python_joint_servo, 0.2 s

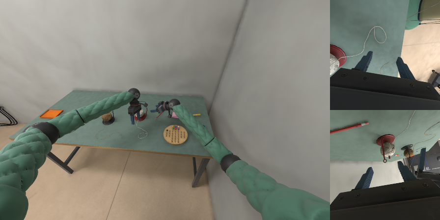R joints 36 17 -38 88 58 -52 -24, 906 51 166, 45 73 -52, -84 54 3, 69. L joints 63 36 -73 87 81 -103 118, 789 194 147, -32 4 -95, -88 35 32, 68. Torso joints 841. Camera 151 -3 789, 76 -3 -65, -4 -100 0
right.servo_j([0.630, 0.296, -0.662, 1.539, 1.011, -0.911, -0.424])
right.gripper.move(0.069)
left.servo_j([1.103, 0.630, -1.277, 1.519, 1.409, -1.798, 2.067])
left.gripper.move(0.068)
torso.move(0.841)

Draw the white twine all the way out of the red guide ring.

right.servo_j([0.630, 0.299, -0.661, 1.542, 1.016, -0.914, -0.426])
